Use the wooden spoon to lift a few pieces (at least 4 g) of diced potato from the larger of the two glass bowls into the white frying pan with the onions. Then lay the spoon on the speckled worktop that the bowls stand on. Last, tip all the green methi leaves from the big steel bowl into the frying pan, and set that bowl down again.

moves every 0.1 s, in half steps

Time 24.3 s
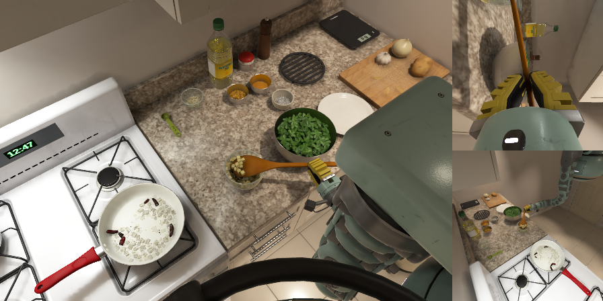C557 R559709373458506591489401502006e560687295

R508508500500500508500
R508506500500500510500
R509504498500500512500
R511500498501500516500
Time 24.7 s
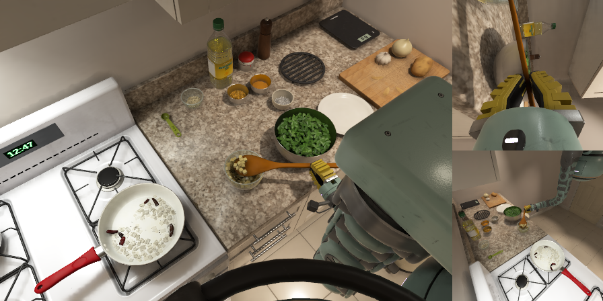C557 R561710373458503591496400501006e562688297

R510492500501500516500
R508484501503500517500
R504484501501500514500
R500490500500500510500
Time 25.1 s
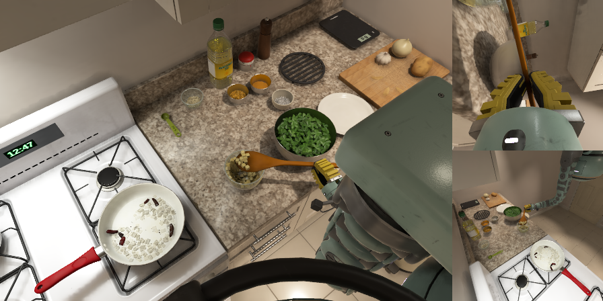C557 R562708372458497591508400500006e563688297

hold
R500500500502500502500
hold
hold
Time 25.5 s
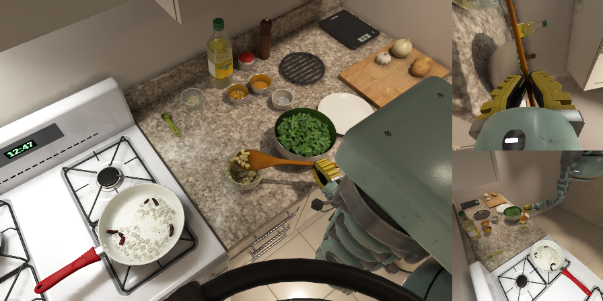C557 R562708372458496590510400500006e563688298

hold
hold
R496494501500500502500
R490490500499500504500
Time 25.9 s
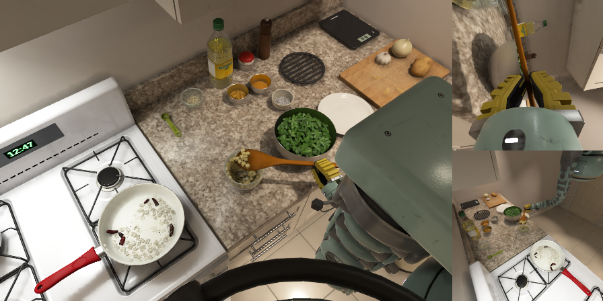C557 R562708372458496591510400500006e563688297

R484484501499500506500
R480482498499498506500
R472480497500498508500
R465482493500496508500
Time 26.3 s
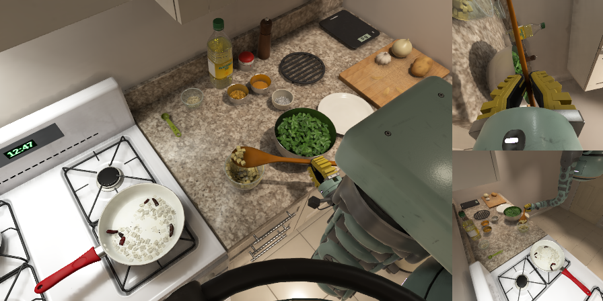C557 R558704372457496590514401501006e559687295

R455482491500494508500
R447486488499490506500
R438492484499486504500
R432496481500484502500
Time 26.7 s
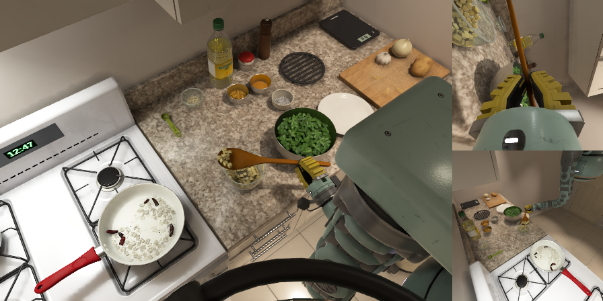C557 R548701370452494587517402503006e553687292

R429500478500482502500
R423504475500480500500
R421504475502480500500
R421504477502480500500
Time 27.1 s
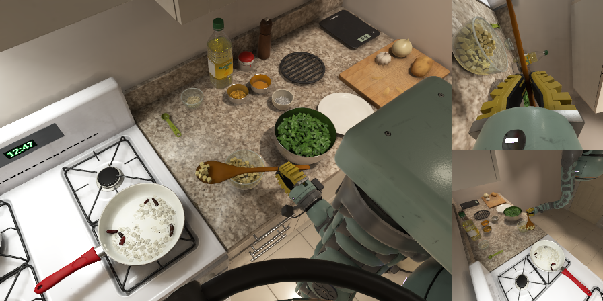C557 R533702365441494581517402505006e547686290

R420506481500480500500
R420508483500480498500
R417508484500480498500
R419510485500480498500e483500503
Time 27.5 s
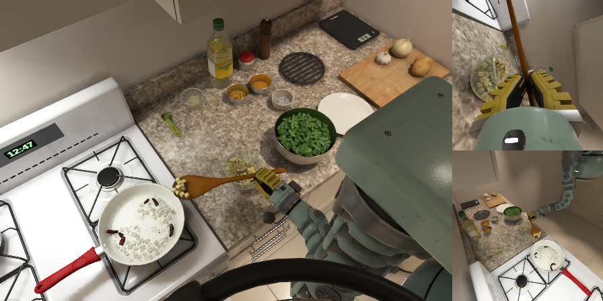C557 R516703361431495572515401507006e542686289

R421510487500480500500
R421512489500480498500
R425510490499482496500
R429510491500484492500
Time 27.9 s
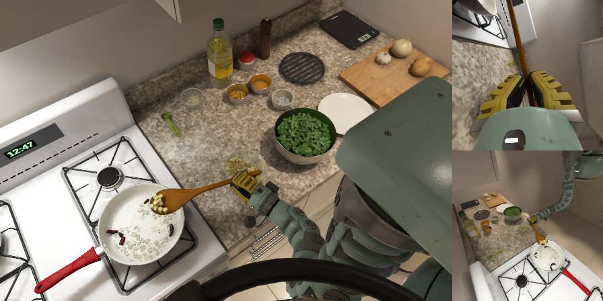C557 R500705359422495562512401508006e538686292

R438506494500486488500
R446502496501486484500
R458498498502488478500
R465496500503492474500
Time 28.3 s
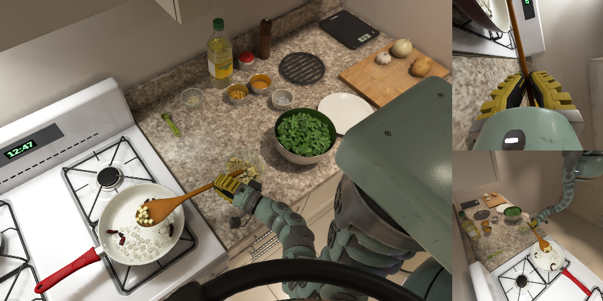C557 R489706358416504554500400508006e534685293

R471490501503494474500
R477486504501496474500
R481484503499496473500
R485480503499498475500
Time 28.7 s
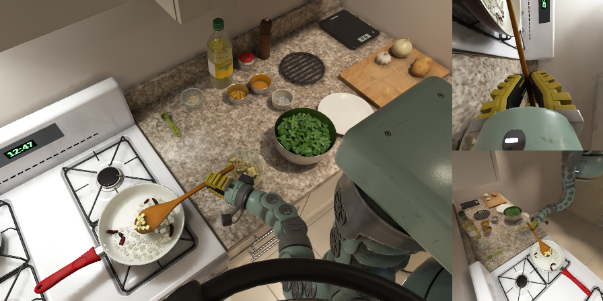C557 R484704358416520551480402507006e533682293

R483474503501498476500
R482474501499500475500
R481470503499502475500
R483472503497502475500
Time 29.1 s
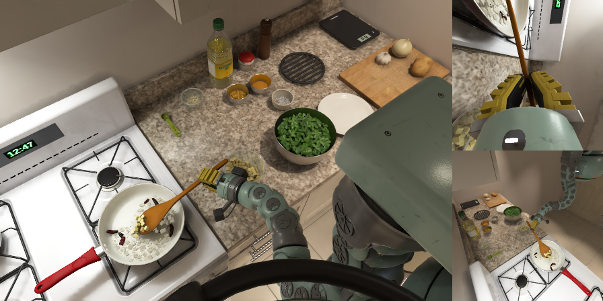C557 R480698359421535550463407507006e529676292

R483470503497500475500
R483472503497502475500
R484474501496502479500
R487478502497502481500
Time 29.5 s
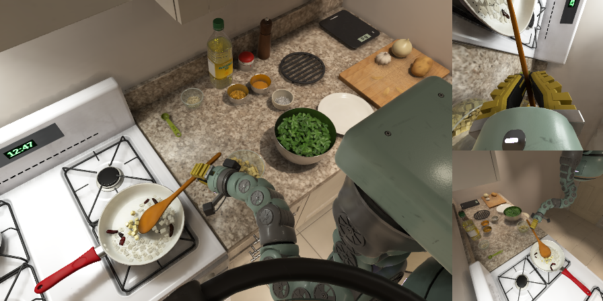C557 R477693359429549550448415510005e522669292

R492484500497502485500
R492488499498500487500
R494490501499500494500
hold
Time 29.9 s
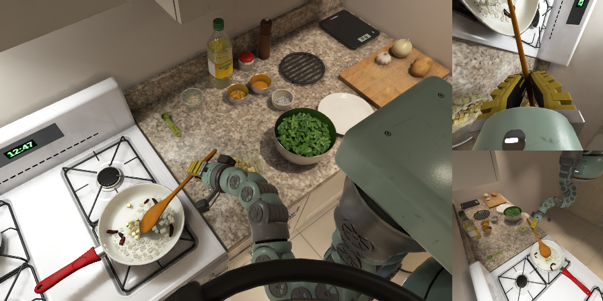C557 R475690359434556549441420511005e518665293

hold
hold
hold
hold
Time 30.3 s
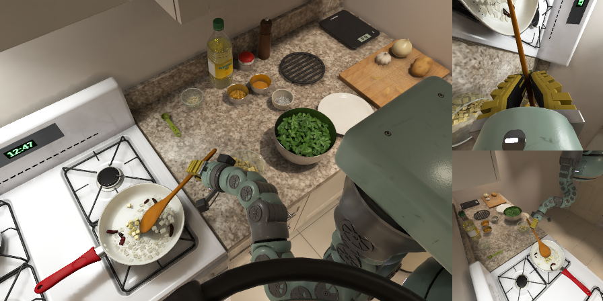C557 R475690359434556549441420511005e518665293

hold
hold
hold
hold
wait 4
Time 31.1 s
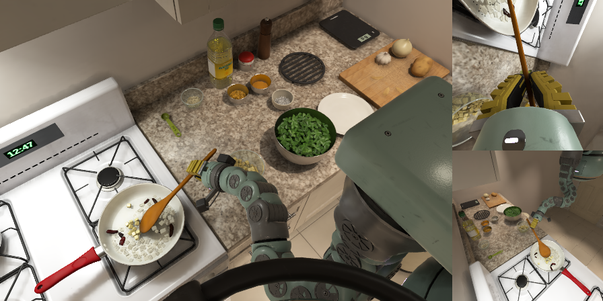C557 R475690359434556549441420511005e518665293

hold
hold
hold
hold
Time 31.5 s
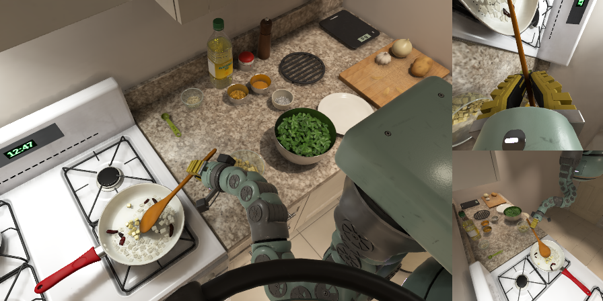C557 R475690359434556549441420511005e518665293

hold
hold
hold
hold
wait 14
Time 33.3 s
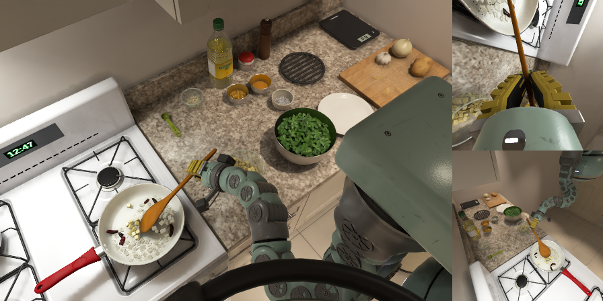C557 R475690359434556549441420511005e518665293

hold
hold
hold
hold
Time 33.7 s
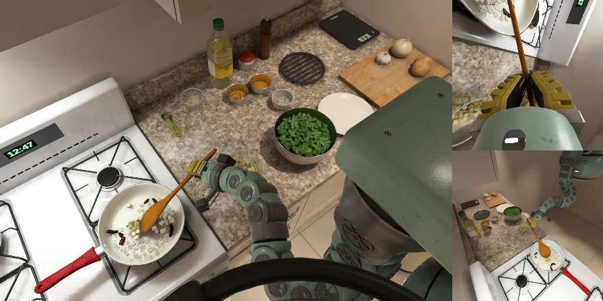C557 R475690359434556549441420511005e518665293

hold
hold
hold
hold
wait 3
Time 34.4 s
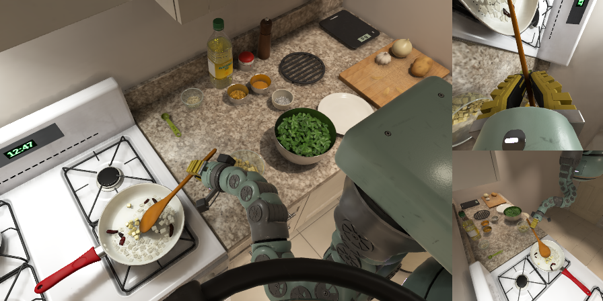C557 R475690359434556549441420511005e518665293

hold
hold
hold
hold
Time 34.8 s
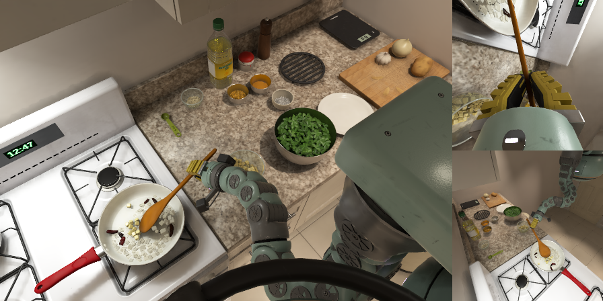C557 R475690359434556549441420511005e518665293

hold
hold
hold
hold
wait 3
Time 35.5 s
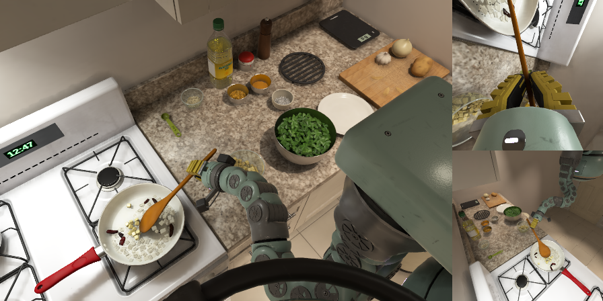C557 R475690359434556549441420511005e518665293

hold
hold
hold
hold
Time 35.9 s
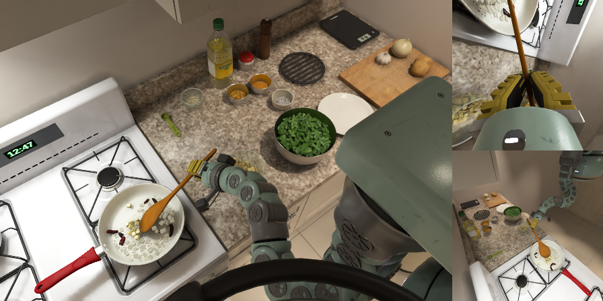C557 R475690359434556549441420511005e518665293

hold
hold
hold
hold
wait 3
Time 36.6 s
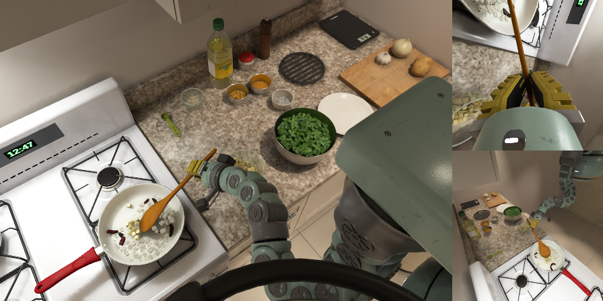C557 R475690359434556549441420511005e518665293

hold
hold
hold
hold
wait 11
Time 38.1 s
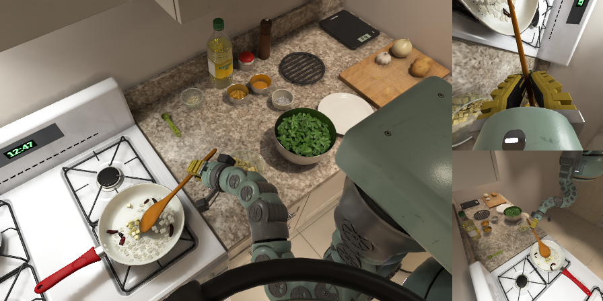C557 R475690359434556549441420511005e518665293

hold
hold
hold
hold
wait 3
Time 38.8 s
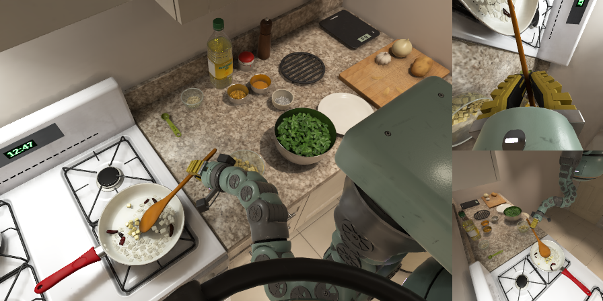C557 R475690359434556549441420511005e518665293

hold
hold
hold
hold
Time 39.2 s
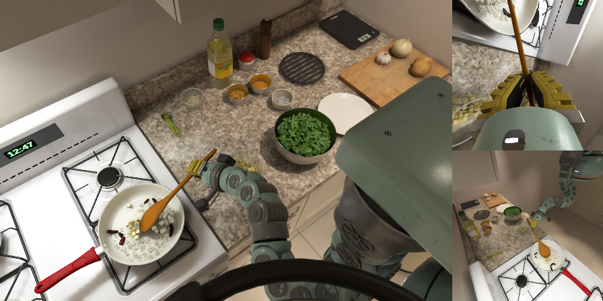C557 R475690359434556549441420511005e518665293

hold
hold
hold
hold
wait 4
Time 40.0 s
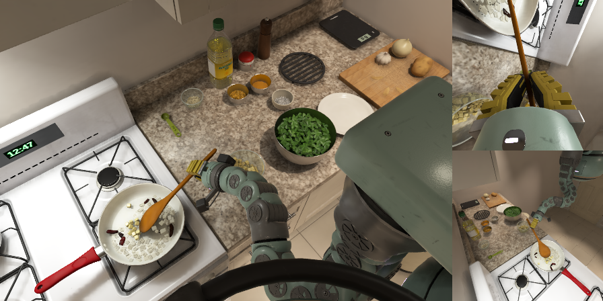C557 R475690359434556549441420511005e518665293

hold
hold
hold
hold
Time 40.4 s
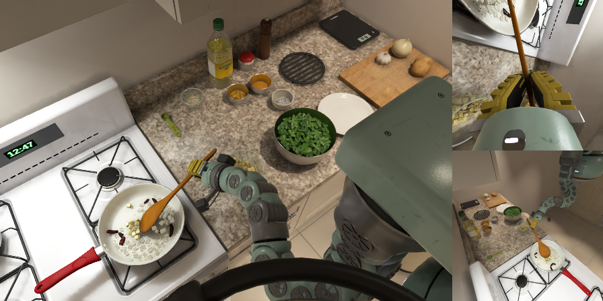C557 R475690359434556549441420511005e518665293

hold
hold
hold
hold
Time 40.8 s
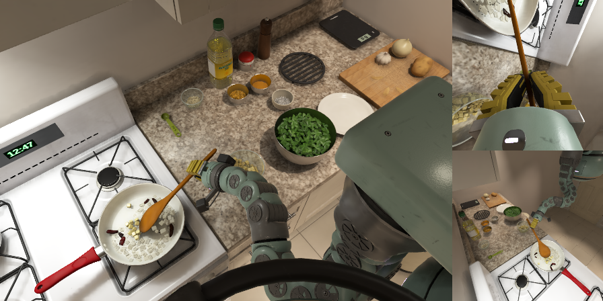C557 R475690359434556549441420511005e518665293

hold
hold
hold
hold
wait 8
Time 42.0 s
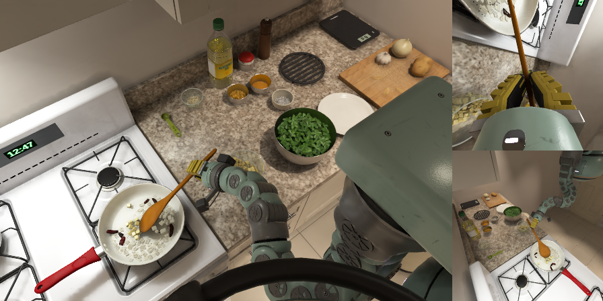C557 R475690359434556549441420511005e518665293

hold
hold
hold
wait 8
R502494500497500506500
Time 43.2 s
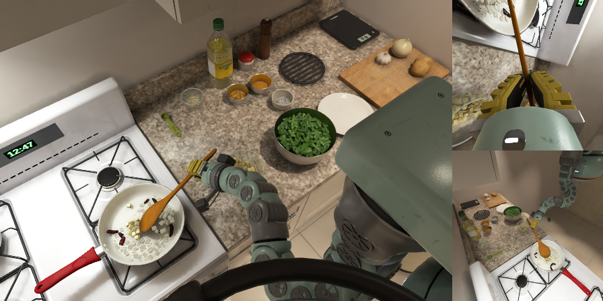C557 R475690359434556549441420511005e518665293

R502488500496500511500
R506482501493498517500
R512482500492498519500
R526484503492498521500
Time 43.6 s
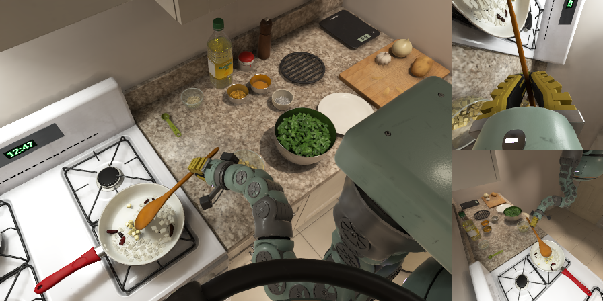C557 R476687359429552547448416514005e519664294

R540490503492500521500
R560498505492500519500
R576506508495502513500
R590512511498504510500
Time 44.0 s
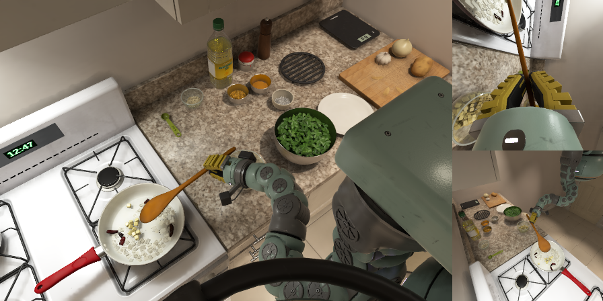C557 R488686360422544545460410518005e523665296

R596516510499504508500
R598518508497504507500
R594516510499504506500
R586516508499502504500
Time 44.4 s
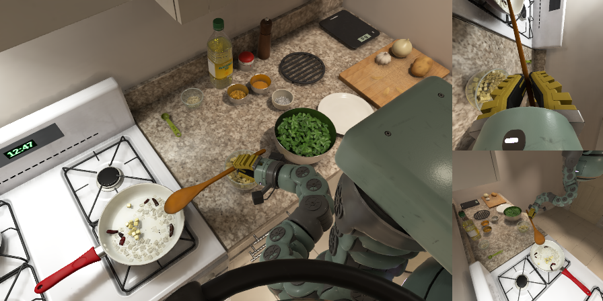C557 R507689362422540548465408520005e527667302

R576516508499502504500e540524536
R570516509497502504500e557538519
R570518507497502504500e572544505
R580520507497504504500e583540503
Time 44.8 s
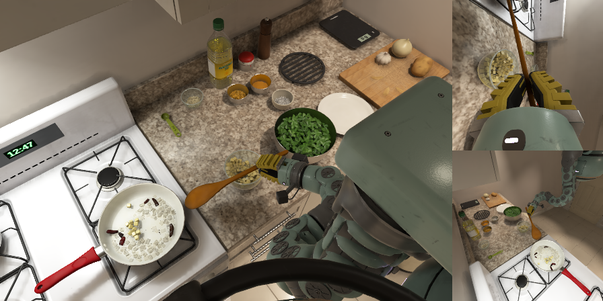C557 R522692364422538549468408521005e537674307

R586526506497504504500e587534500
R579536505496506501500e583528491
R564542504494506497500e574520485
R542550502491506494500e559516480
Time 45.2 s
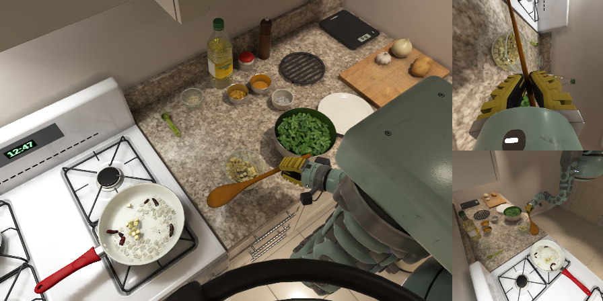C557 R537699365423539550470408524005e554679306

R524556502489504492500e544512482
R510562502485506493500
R506562503483506495500
R504558503480504500500
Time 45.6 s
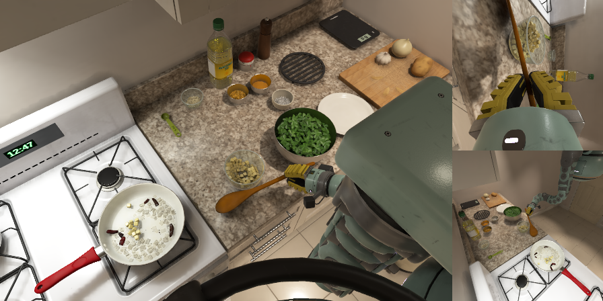C557 R541711366426546549467412534005e561682304

R504556503477504504500
R504548503476504508500
R504542501478502510500
R506534503482502511500
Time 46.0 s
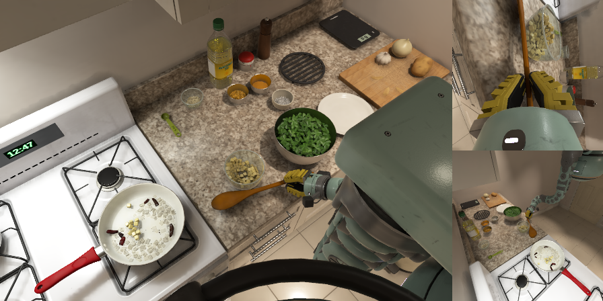C557 R542721366424549543473417548005e564683309

R504528501484502509500
R502522500489502506500
R502514502491500504500
R500508500
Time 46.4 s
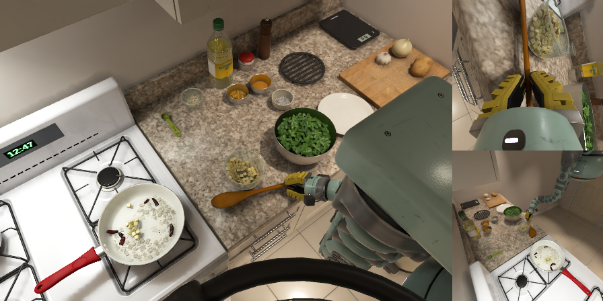C557 R543726367422548539478420556005e567684313

hold
hold
R502500500500500498524
hold
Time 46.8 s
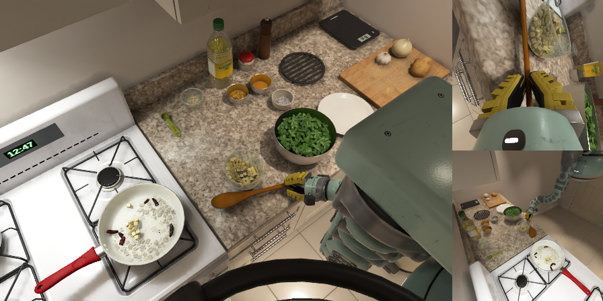C557 R543726367422549538478420556005e567683313

hold
hold
hold
R500502500500500500500
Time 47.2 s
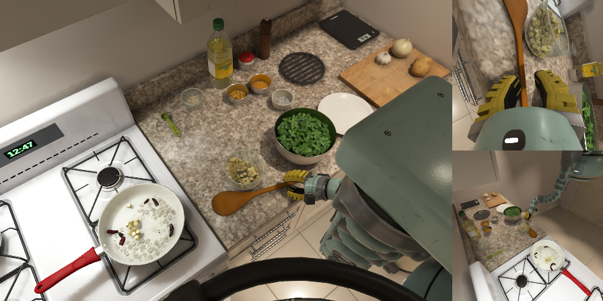C557 R543725367421548539478420556028e567683313

R501506496
hold
hold
R503508494
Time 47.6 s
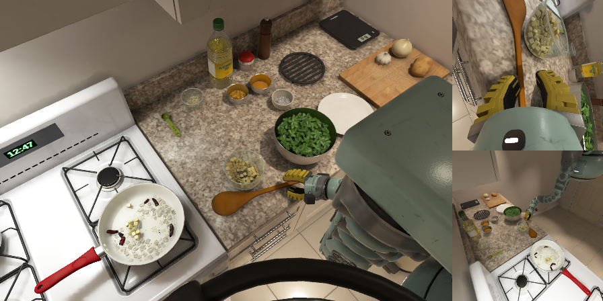C557 R543725367421548539478420556029e567683313

R505506493
R508504491
R510502492
R510500492
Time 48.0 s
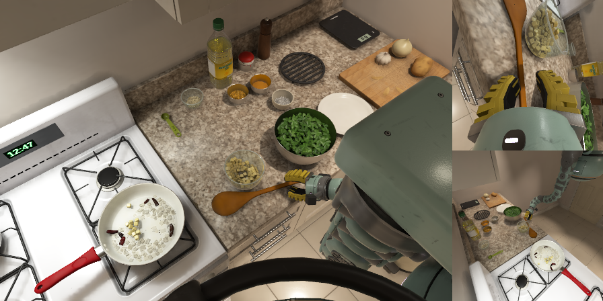C557 R544725367421548539478420556030e568683313

R510498492
hold
hold
hold
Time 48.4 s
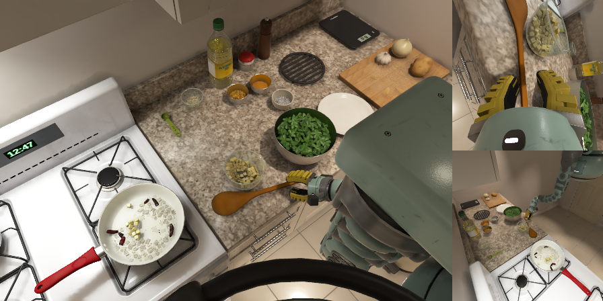C557 R545724366422549539478420556031e568683312

hold
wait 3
R503498496
R507492495
R511482494
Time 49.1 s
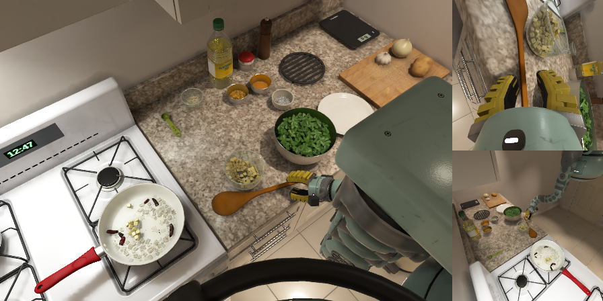C557 R545724365422549538478420556032e568683312

R513472494500500500513
R513456494
R513442496
R511428498e515482483
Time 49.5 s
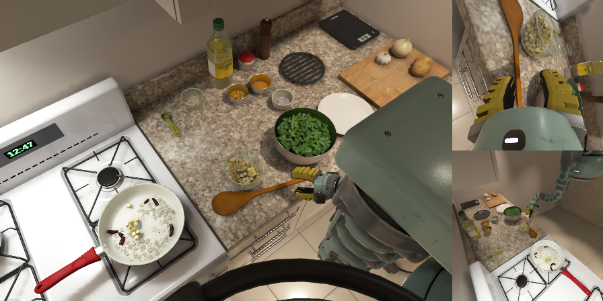C557 R548716364422549538478421557045e569681309

R510420500502502498500e526478480
R508420501503502494500e530472481
R509430504503502493500e531470486
R515446509505502485500e532470490
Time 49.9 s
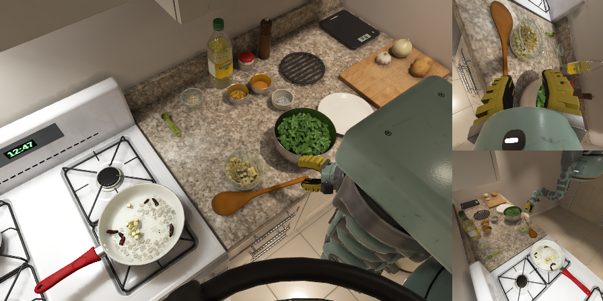C557 R550700364425552540475421556046e574676305

R520462512506504477500e524474492
R524480513508506471500e514478492
R528492513508508467500e510480492
R530498516509508465500
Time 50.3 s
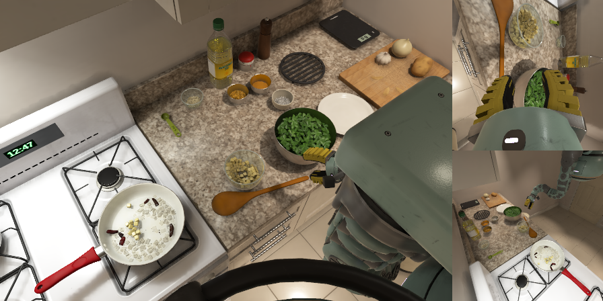C557 R555695366438564545462425554046e578671303

R530500516511508463500
R530502516511510461500
R530502516511510461500
R529502518509510461500
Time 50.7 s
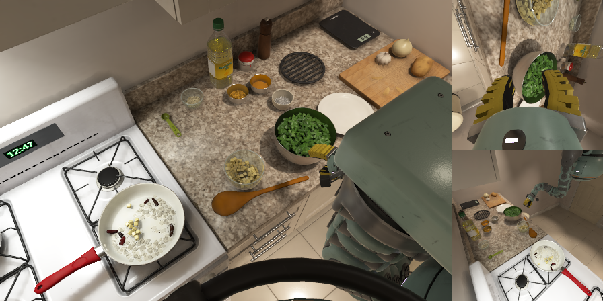C557 R561696369459574554447433552046e578667301

R529506520509510461500
R524508523509508461500
R523510527509508461500
R521510530509510461500
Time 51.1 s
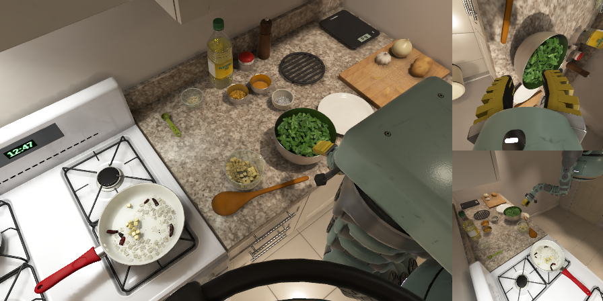C557 R566697374483578560433446551046e579664302

R518510532509510461500
R518512534509510461500
R520512534511510461500
R518512534511510461500
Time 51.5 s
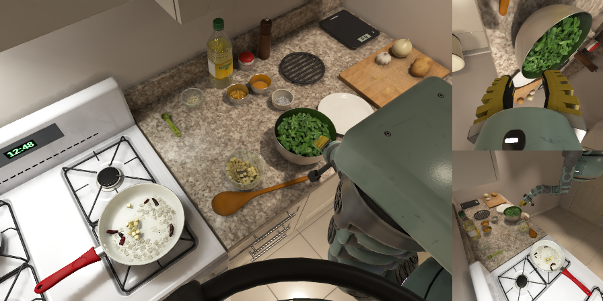C557 R570700381508575566424462553046e576665307

R516512532509508463500
R515512527506508467500
R514510523506508469500
R511508518507508475500
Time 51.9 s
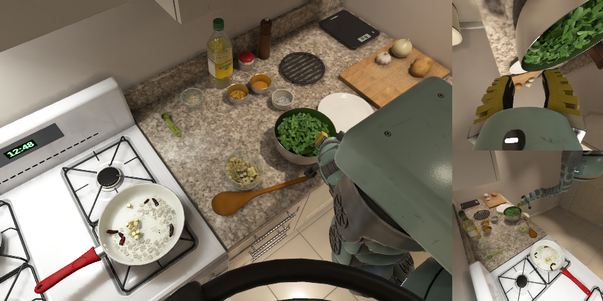C557 R573702387529566569420477555046e572668312

R510508514503506482500
R505506505502504490500
hold
R500502498
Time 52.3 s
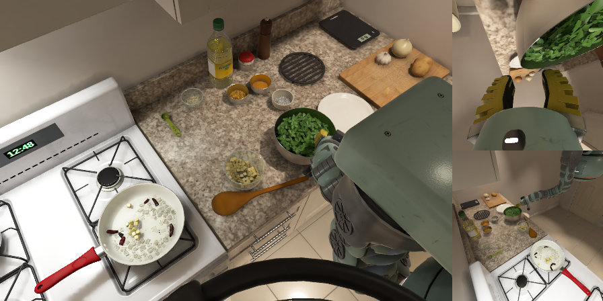C557 R574703389536562570419483557046e570670314

hold
hold
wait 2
R502500500
hold
